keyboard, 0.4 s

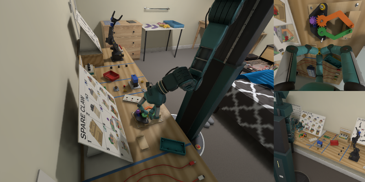R 78 473 388, -17 98 -14, 97 14 -22, 7, tips 0 -12 135, 10 6 136, -11 6 136. Base. Camera 565, 3 64 77, 100 -5 0

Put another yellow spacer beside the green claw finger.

> a2 f14 w8 i6 e3 l8 x7
